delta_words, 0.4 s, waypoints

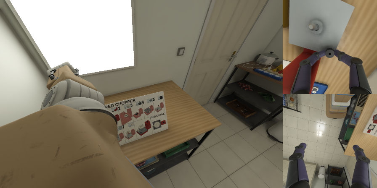R 411 163 10, 0 100 0, -54 0 84, 126, tips 0 -74 146, 0 74 147. L -413 661 531, 0 100 0, -66 0 75, 19, tips 0 18 145, 0 -17 146. Base. Head 57 40. Camera 723, 0 65 76, 100 0 0

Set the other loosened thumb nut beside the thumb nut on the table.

R right 0 L left 2 up 10 away 1 tipaway 0 close 15t500489496i500517493 B500500500
